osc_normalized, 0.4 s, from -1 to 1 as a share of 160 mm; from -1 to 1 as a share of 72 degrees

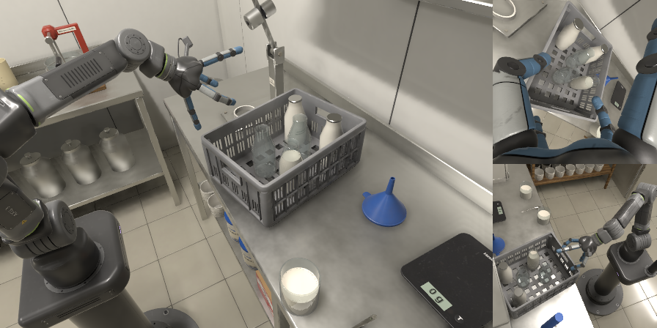R 549 54 311, 76 1 -65, 1 -100 0, 99, tips 0 -58 146, 115 0 129, 0 57 146, -114 0 129. Camera 321 -669 716, 26 70 -66, 90 -43 -10

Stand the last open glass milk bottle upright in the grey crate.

done
